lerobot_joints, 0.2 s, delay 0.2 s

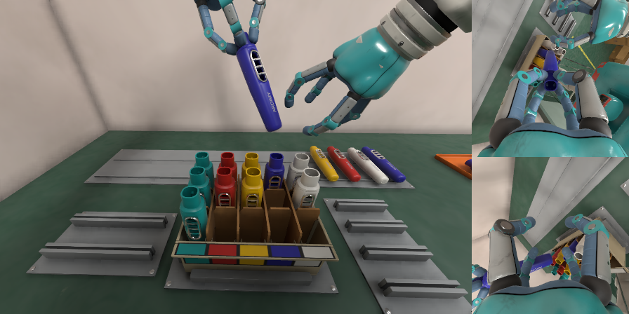R joints 86 63 -90 128 53 -48 -72, 452 -129 206, 47 39 -79, -88 24 -41, 63, tips 0 -38 123, 38 0 123, 0 38 123, -39 0 123. L joints 107 26 -97 57 -29 82 -55, 477 -9 307, -39 -39 -83, -4 -90 44, 16, tips 0 16 122, 15 0 123, 0 -14 122, -15 0 122. Torso joints 447. Base. Head 0 34. Camera 165 0 305, 83 0 -56, 0 -100 0
{"right_j1.pos": 85.9, "right_j2.pos": 63.3, "right_j3.pos": -90.3, "right_j4.pos": 127.8, "right_j5.pos": 53.2, "right_j6.pos": -47.7, "right_j7.pos": -71.7, "right_grip.pos": 50, "right_thumb_x.pos": 0.0, "right_thumb_y.pos": -38.4, "right_thumb_z.pos": 122.8, "right_index_x.pos": 38.0, "right_index_y.pos": 0.0, "right_index_z.pos": 123.1, "right_middle_x.pos": 0.0, "right_middle_y.pos": 38.2, "right_middle_z.pos": 122.7, "right_ring_x.pos": -39.5, "right_ring_y.pos": 0.0, "right_ring_z.pos": 123.0, "left_j1.pos": 106.5, "left_j2.pos": 26.2, "left_j3.pos": -97.2, "left_j4.pos": 57.0, "left_j5.pos": -29.2, "left_j6.pos": 81.6, "left_j7.pos": -55.2, "left_grip.pos": 13, "left_thumb_x.pos": 0.0, "left_thumb_y.pos": 15.7, "left_thumb_z.pos": 122.3, "left_index_x.pos": 14.7, "left_index_y.pos": 0.0, "left_index_z.pos": 122.7, "left_middle_x.pos": 0.0, "left_middle_y.pos": -13.7, "left_middle_z.pos": 122.4, "left_ring_x.pos": -14.6, "left_ring_y.pos": 0.0, "left_ring_z.pos": 122.3, "t1.pos": 446.9, "forward.pos": 0.0, "left.pos": 0.0, "turn_left.pos": 0.0, "pan.pos": 0.1, "tilt.pos": 33.8}

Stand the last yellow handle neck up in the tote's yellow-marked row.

{"right_j1.pos": 85.3, "right_j2.pos": 57.4, "right_j3.pos": -93.9, "right_j4.pos": 110.3, "right_j5.pos": 71.5, "right_j6.pos": -55.0, "right_j7.pos": -72.5, "right_grip.pos": 51, "right_thumb_x.pos": 0.0, "right_thumb_y.pos": -38.2, "right_thumb_z.pos": 122.8, "right_index_x.pos": 38.4, "right_index_y.pos": 0.0, "right_index_z.pos": 122.6, "right_middle_x.pos": 0.0, "right_middle_y.pos": 38.9, "right_middle_z.pos": 122.5, "right_ring_x.pos": -39.0, "right_ring_y.pos": 0.0, "right_ring_z.pos": 123.1, "left_j1.pos": 119.2, "left_j2.pos": 25.1, "left_j3.pos": -97.9, "left_j4.pos": 78.0, "left_j5.pos": -41.3, "left_j6.pos": 74.0, "left_j7.pos": -55.9, "left_grip.pos": 1, "left_thumb_x.pos": 0.0, "left_thumb_y.pos": -0.1, "left_thumb_z.pos": 113.8, "left_index_x.pos": -8.4, "left_index_y.pos": 0.0, "left_index_z.pos": 108.4, "left_middle_x.pos": 0.0, "left_middle_y.pos": 8.5, "left_middle_z.pos": 108.9, "left_ring_x.pos": 8.2, "left_ring_y.pos": 0.0, "left_ring_z.pos": 108.3, "t1.pos": 447.7, "forward.pos": 0.0, "left.pos": 0.0, "turn_left.pos": 0.0, "pan.pos": 0.1, "tilt.pos": 33.8}
